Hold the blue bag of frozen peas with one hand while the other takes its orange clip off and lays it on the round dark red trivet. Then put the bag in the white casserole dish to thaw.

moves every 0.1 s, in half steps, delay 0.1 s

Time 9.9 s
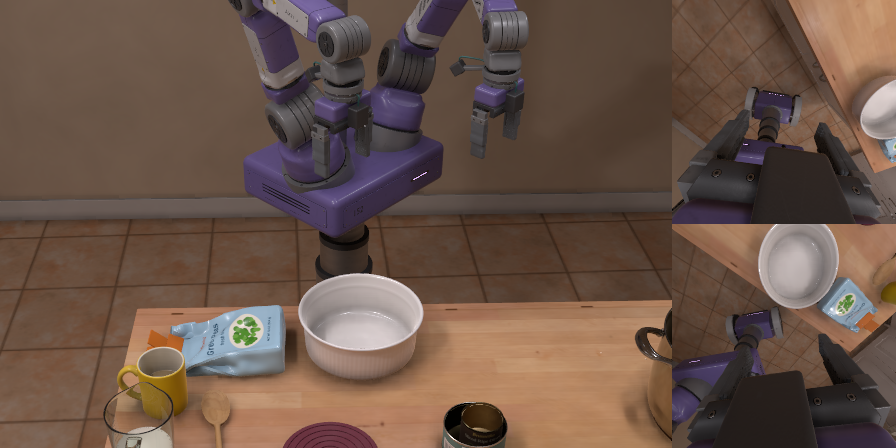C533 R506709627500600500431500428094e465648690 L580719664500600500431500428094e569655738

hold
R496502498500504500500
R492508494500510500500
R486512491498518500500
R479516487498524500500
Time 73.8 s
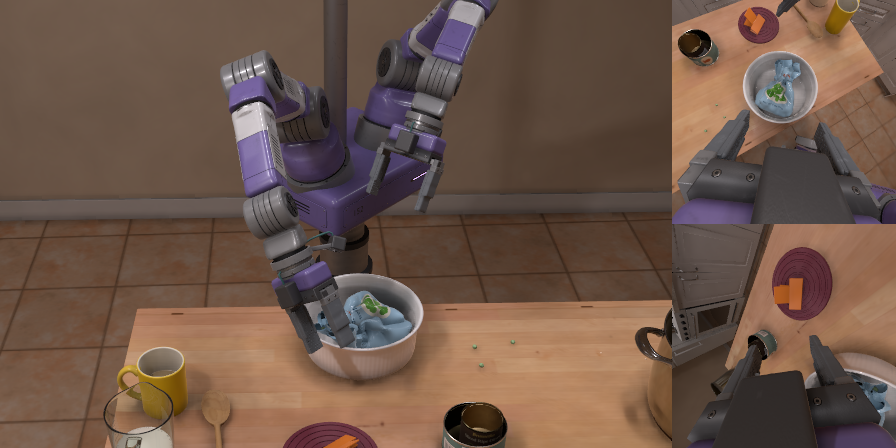C533 R504749551540582459434556550063e467677645 L532726626468583454419501558094e571666721

R582510542505472524500 L579496575512476495500
R582508542505472524500 L577494575512476497500
R580510543505472522500 L577494573510478498500
R580510543505472522500 L577494573510478496500
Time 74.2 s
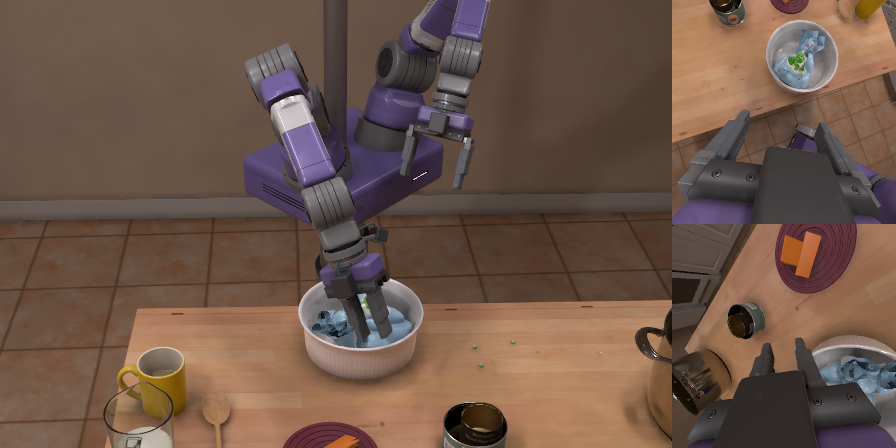C533 R522751560532590470416541535032e478674645 L549725642478587456410499543094e575657738

R580510543505472524500 L577496575512476495500
R580508541505474524500 L577496575510476496500
R580508541505474524500 L575494573510478496500
R580508541505472522500e558518493 L565494563510482498500
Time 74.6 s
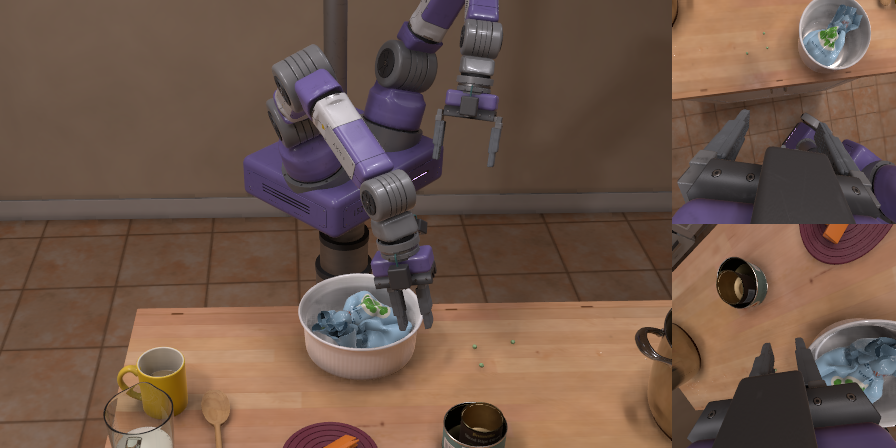C533 R539753569521596479405524518032e490675644 L566724659489590459403500526094e576652753

R580508541505472522500e560524493 L554496552508484498500
R580516539505472522500 L538498536506488498500
R580526539505474522500 L523500523504494498500
R569550527503480518500 L512500509502496500500
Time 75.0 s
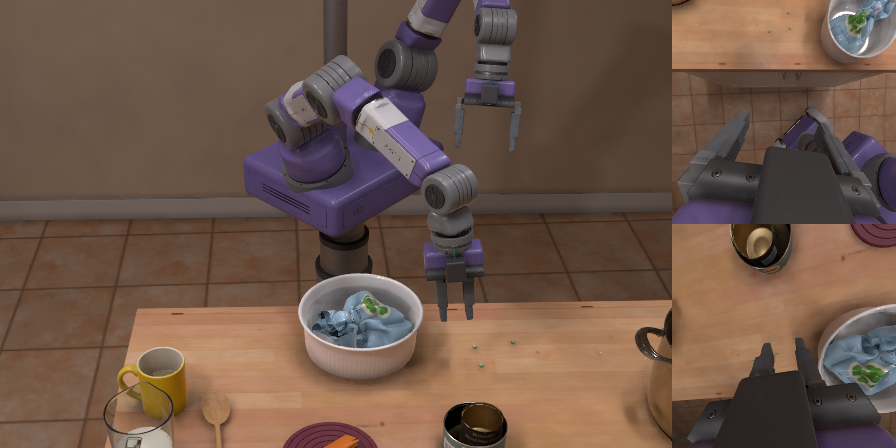C533 R557755578508599486400508497032e504680643 L576723669494592462401500516094e575650763

R553572518503488512500 L504500502
R534576507500494504500
R520566501500498500500
R512548499
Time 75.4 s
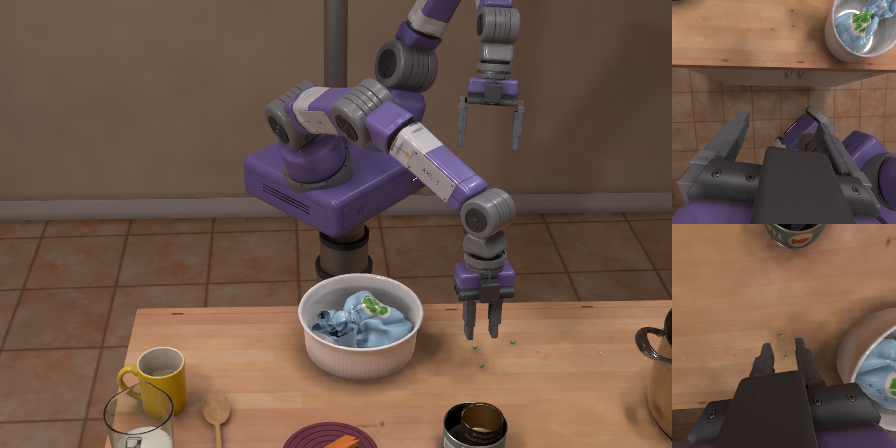C533 R567770581501599487401500489032e516690642 L578723670494593463401500514094e575649764

R508534500
R504516498
L500500500
hold
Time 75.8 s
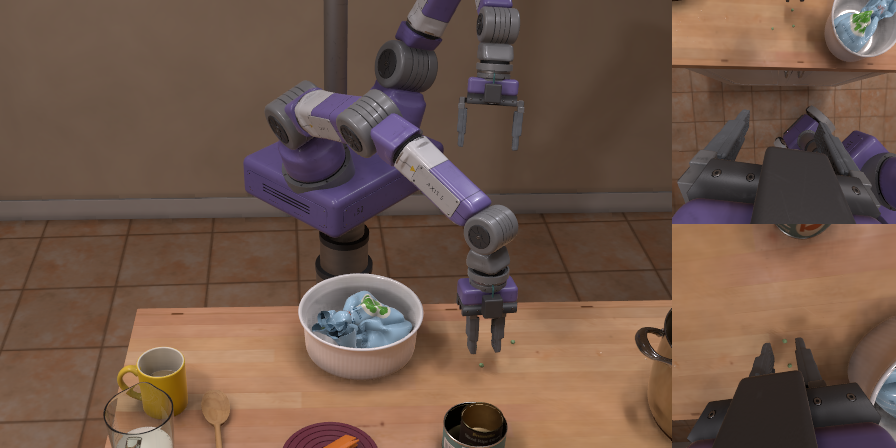C533 R569776581502599488401500489032e519695641 L578723670494593463401500515094e575649764

R500500500
R500502500
R500514500502500500500
R500526502504500500500
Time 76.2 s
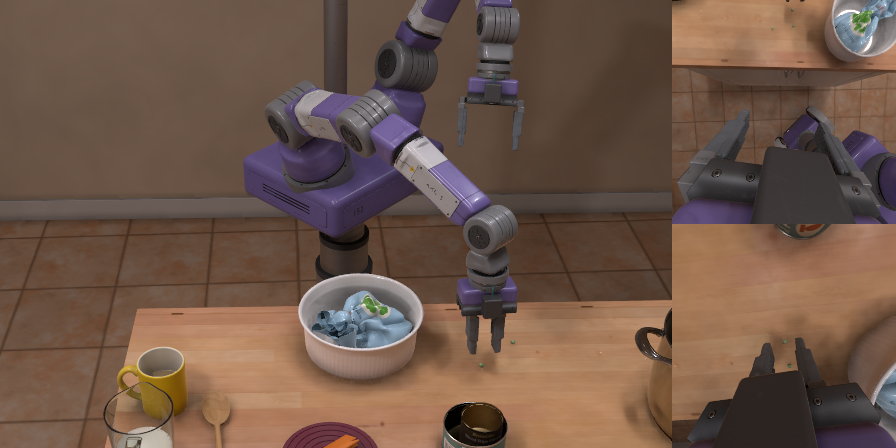C533 R569776581502599488401500489032e519695641 L578723670494593463401500515094e575649764

R500536502506498502500
R500540502508498502500
R500536500506500500500
R500528500504500500500
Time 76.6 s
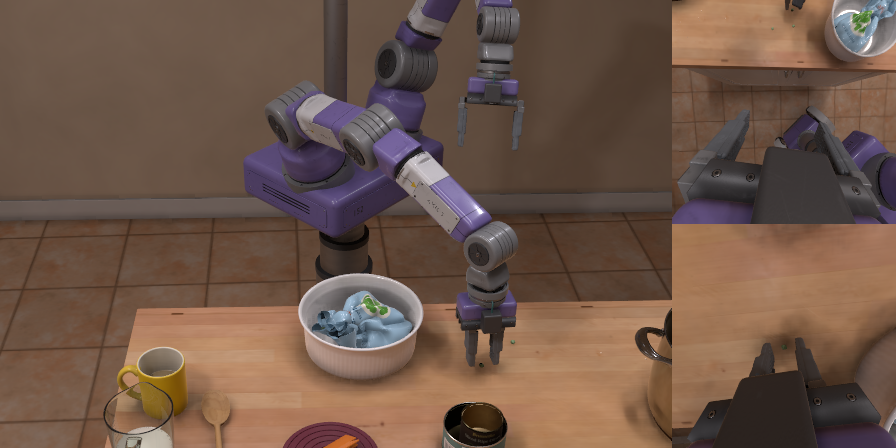C533 R568784582501600493401500489032e520701639 L578723670494593463401500515094e575649764

R500518500
R500512500502500500500
hold
hold
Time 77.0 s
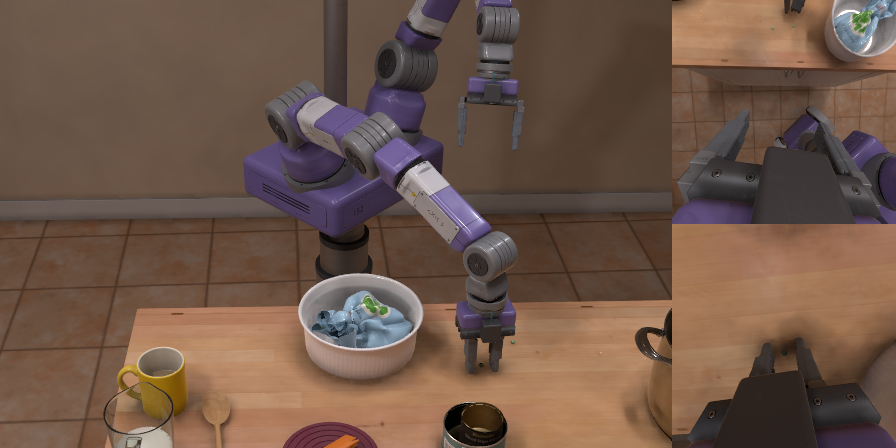C533 R569788582501600494401500489032e521705638 L578723670494593463401500515094e575649764

hold
R500504500500500500496
hold
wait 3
R504504502500500500496
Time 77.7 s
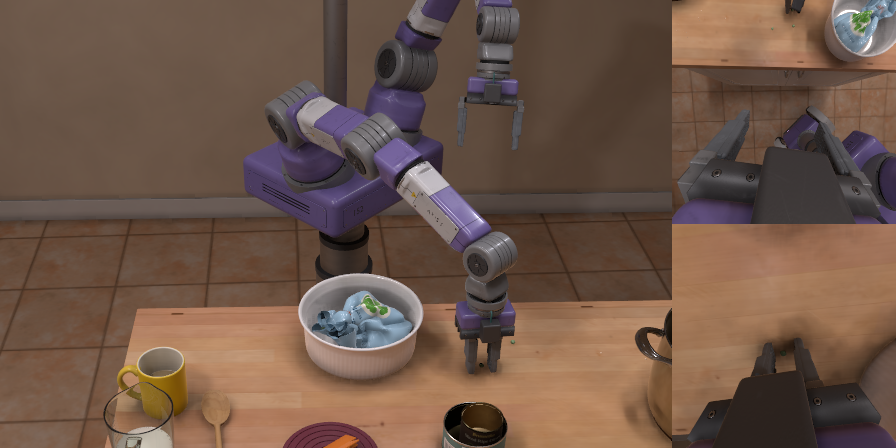C533 R568788582501600494401500489029e521705638 L577723670494593463401500515094e575649764

hold
R502504500500500500496
hold
R500504500500500500496
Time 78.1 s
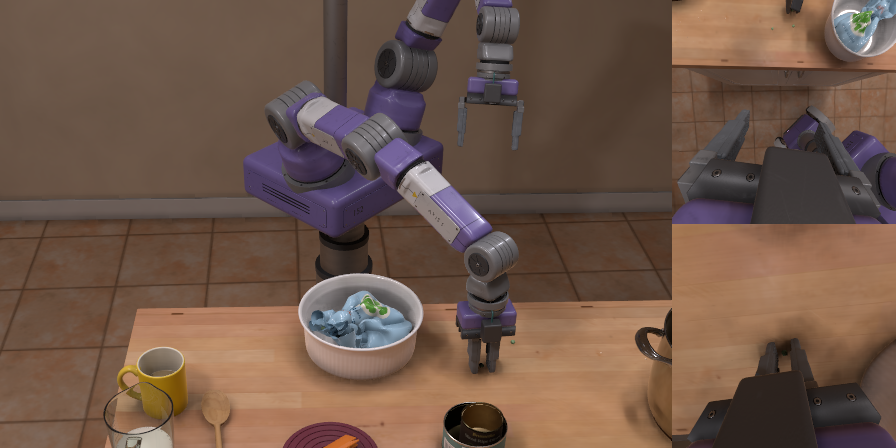C533 R569788582501600494401500489020e521706638 L577723670494593463401500515094e575649764

hold
R498504500500500500496
hold
R500504500500500500497
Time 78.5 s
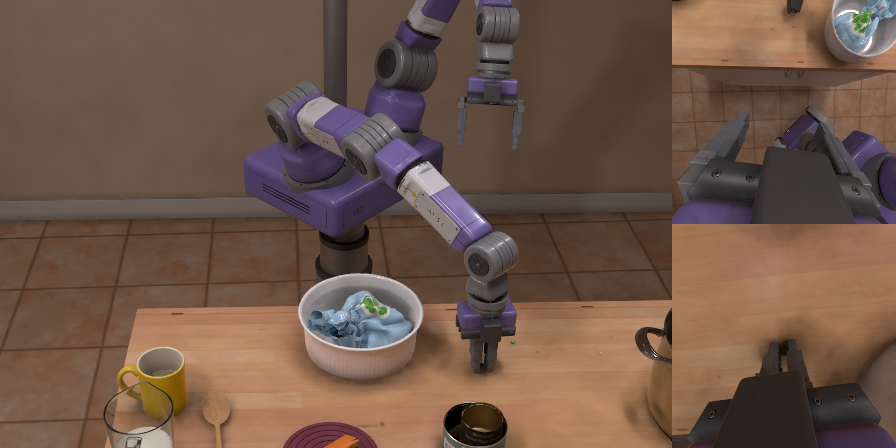C533 R569788582501600494401500488013e521706638 L577723670494593463401500515094e575649764

hold
R500504500500500500497
hold
hold
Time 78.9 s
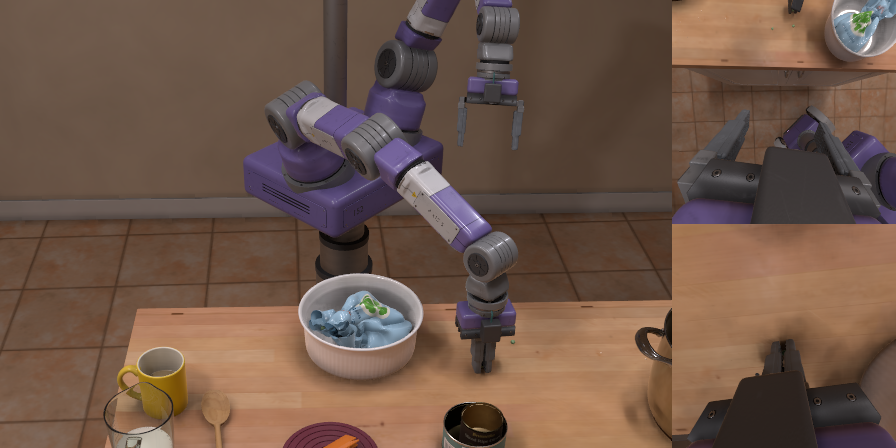C533 R568788582501600494401500488008e521706638 L577723670494593463401500515094e575649764

hold
R502504500500500500497
hold
hold
hold
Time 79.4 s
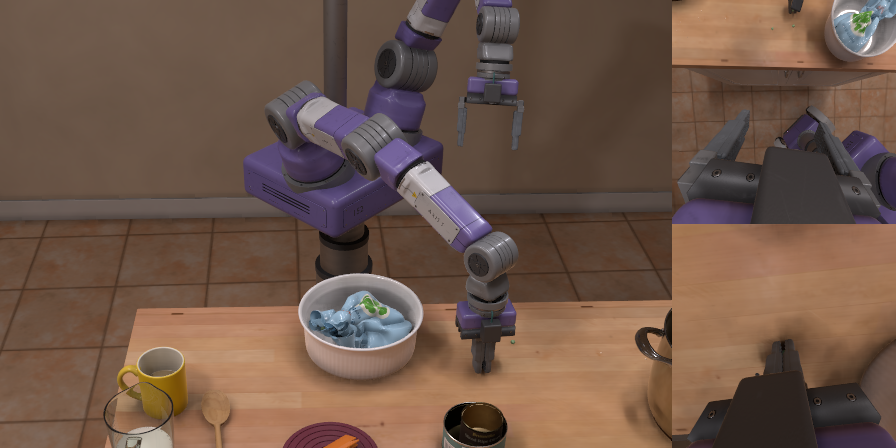C533 R568788582501600494401500488006e521706638 L577723670494593463401500515094e575649764

hold
R500504500500500500506
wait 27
R502490500
R500472500
R496448500
R488434501
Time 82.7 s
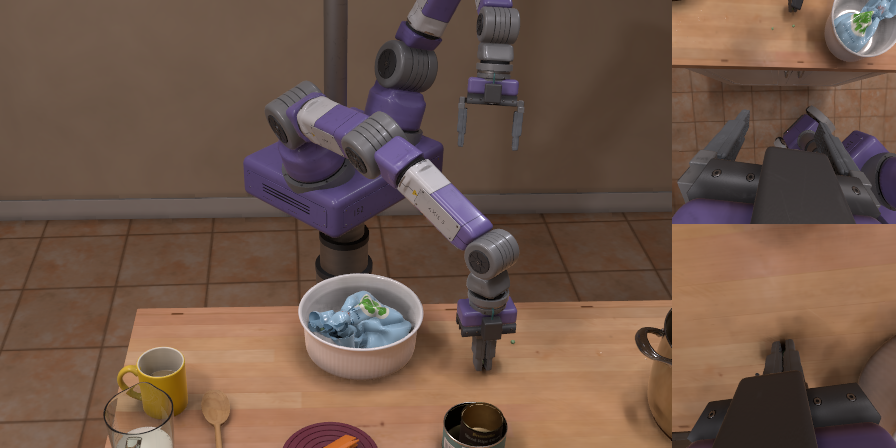C533 R569785582500600494401500488006e521704639 L578723670494593463401500515094e575649764

R476420501
R462414502
R442422501
R426440501
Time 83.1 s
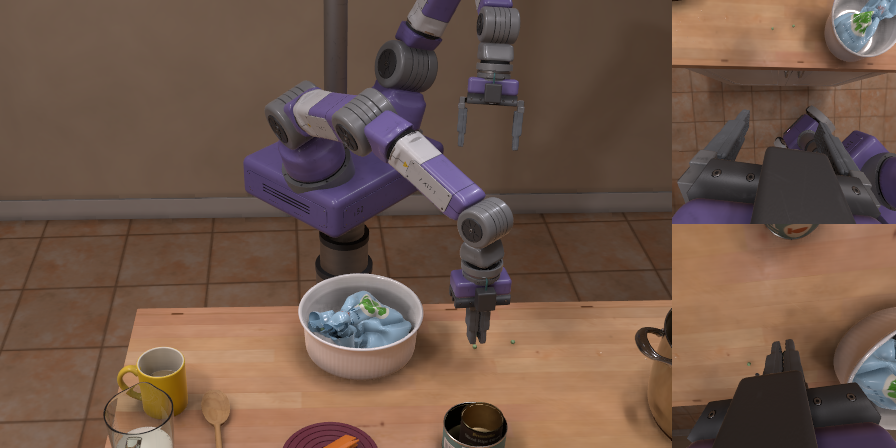C533 R564768582501600494401500488006e516692641 L578723670494593463401500515094e575649764

R412466500
R404486500e426456505
R398498500
R400504500
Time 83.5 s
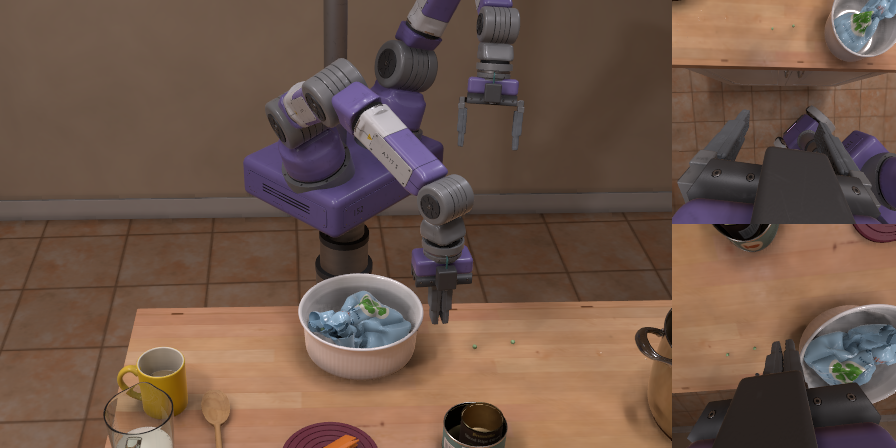C533 R545760582501600494401500488006e501680642 L578723670494593463401500515094e575649764

R408520502
R420538502
R450564500
R482584499
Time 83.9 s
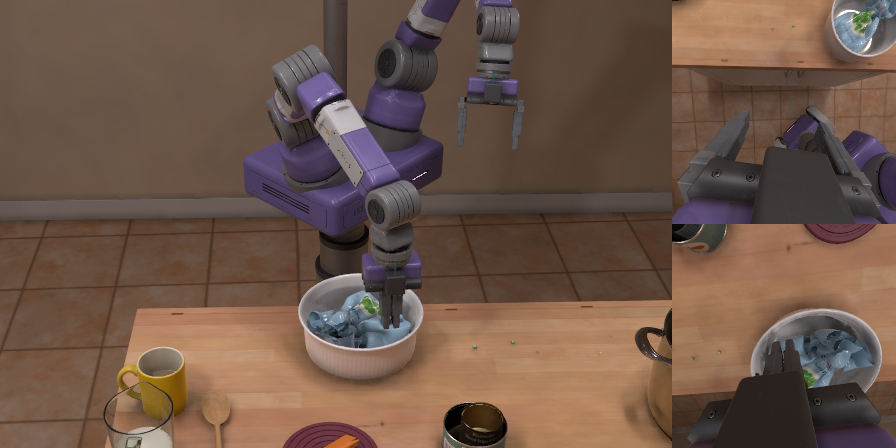C533 R525764582501600494401500488006e489675644 L578723670494593463401500515094e575649764

R498580498
R502562500
R500540500
R498522500500500500513
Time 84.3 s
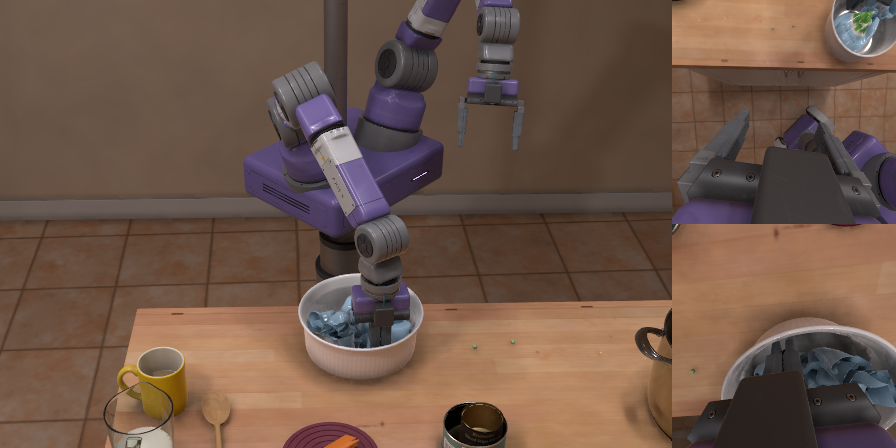C533 R523780582500600495401500488006e490681640 L578723670494593463401500515094e575649764

R500510500
hold
hold
hold
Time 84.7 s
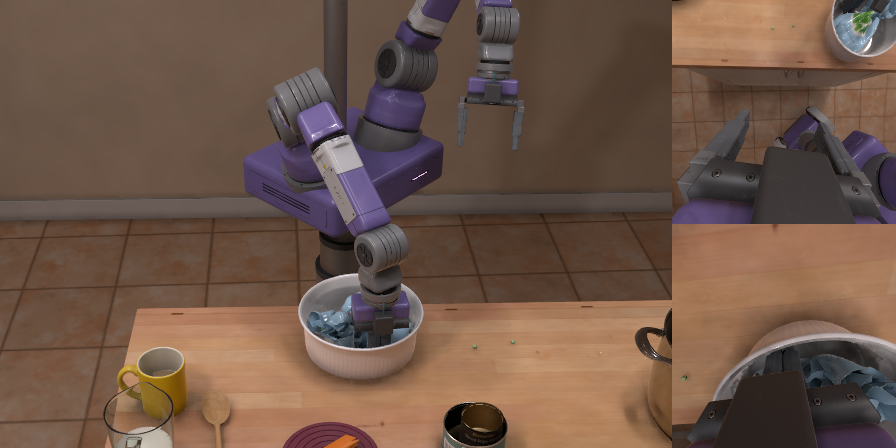C533 R523783582500600495401500488011e491683639 L578723670494593463401500515094e575649764

hold
hold
hold
R500482500
R500462500
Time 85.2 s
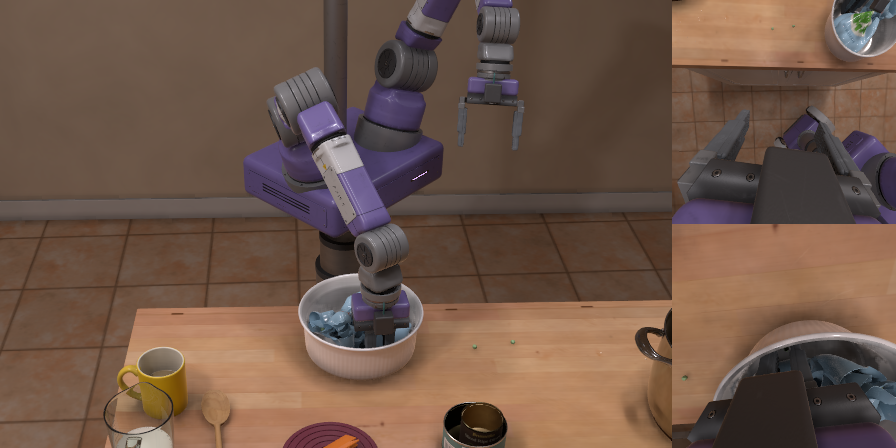C533 R522783582500600495401500488019e491683639 L578723670494593463401500515094e575649764

R500440500
R502428502500500500513
R516418505
R534422510
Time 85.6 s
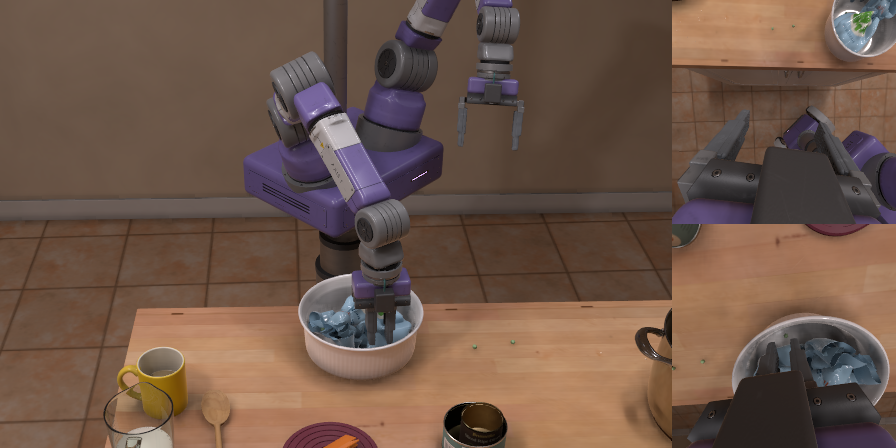C533 R523769582501600495401500488020e489677642 L577723670494593463401500515094e575649764

R563448517
R585478522
R595496526
R597502526
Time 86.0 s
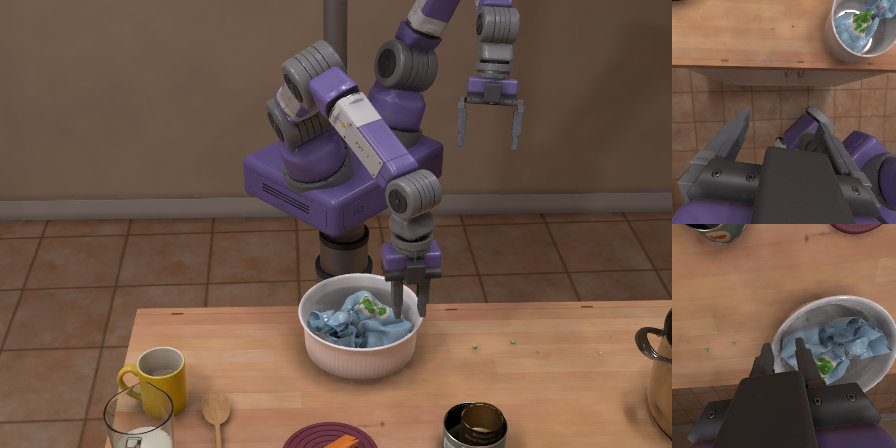C533 R538760586500600495401500488032e494674645 L578723670494593463401500515094e575649764

R597506528
R593516526
R577542521e546536490
R559566515
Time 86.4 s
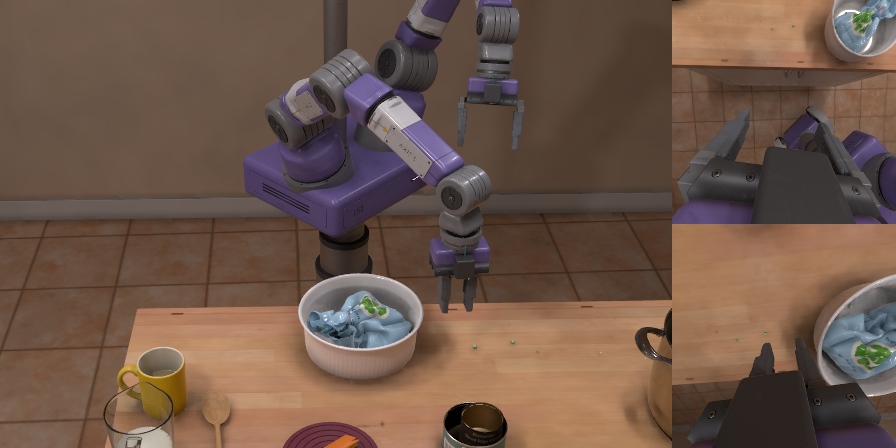C533 R558762592500600495401500488032e507678645 L578723670494593463401500515094e575649764

R538572510
R526562507
R516544503
R510528504
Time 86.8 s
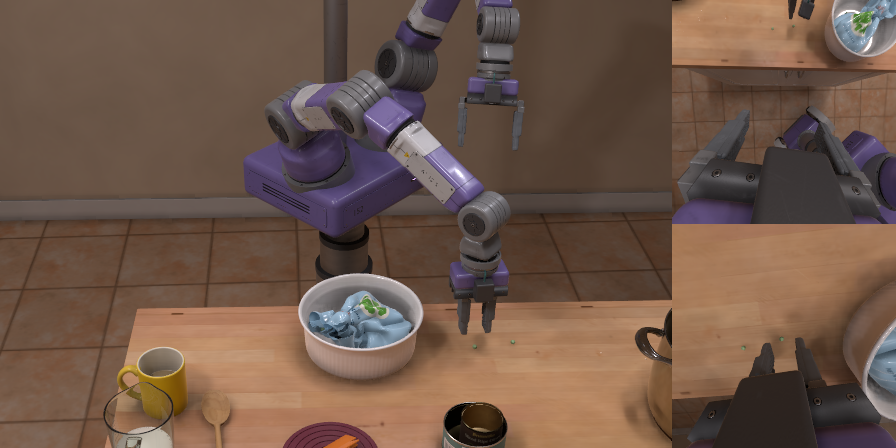C533 R566777594500600495401500488032e514687643 L578723670494593463401500515094e575649764

R504512502
hold
R500500500
hold
R500502500
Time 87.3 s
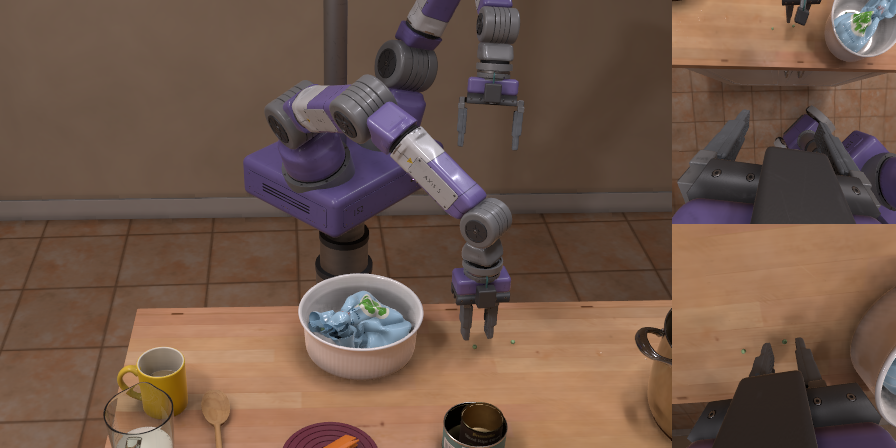C533 R567779595500600495401500488032e516689642 L578723670494593463401500515094e575649764

R500514500
R500530500
R500536500
R500532500
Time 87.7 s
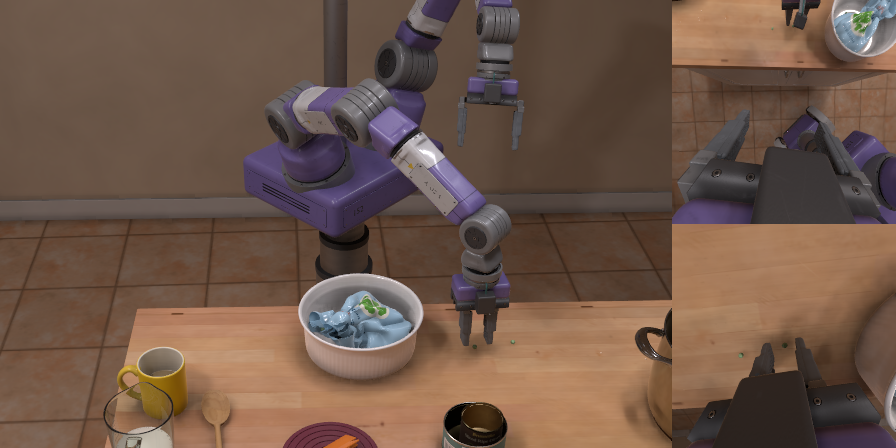C533 R567783595500600495401500488032e517690642 L578723670494593463401500515094e575649764

R500522500
R500514500
R500508498
hold
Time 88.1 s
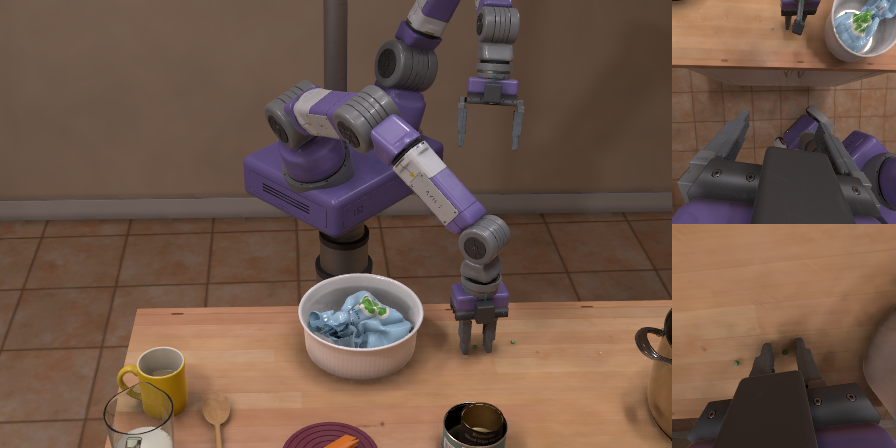C533 R567788595500600495401500488032e518693641 L578723670494593463401500515094e575649764

hold
R500502500500500500496
hold
hold
R500502500500500500496
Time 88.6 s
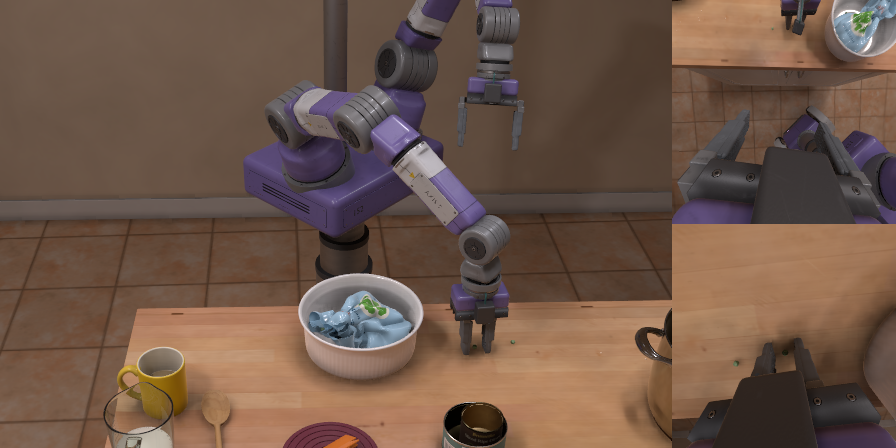C533 R567788595501600495401500488029e518693641 L577723670494593463401500515094e575649764

hold
R500502500500500500496
hold
R500502500500500500496
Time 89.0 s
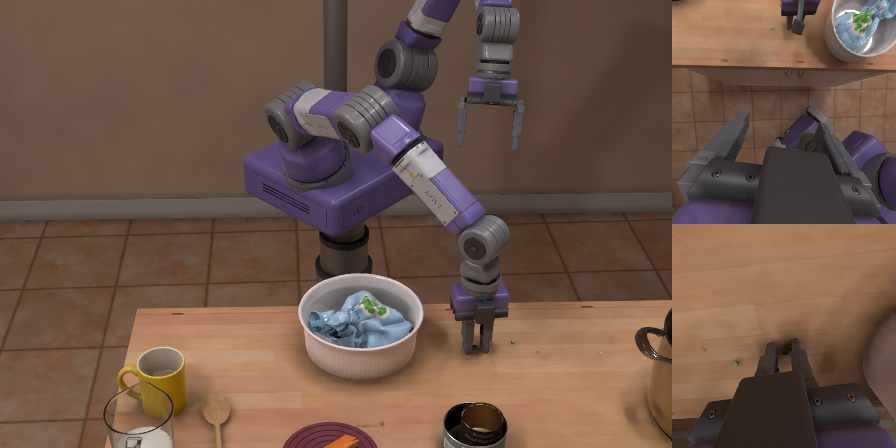C533 R567788595501600495401500488022e518693641 L578723670494593463401500515094e575649764

hold
R500502500500500500496
hold
R500502498500500500496
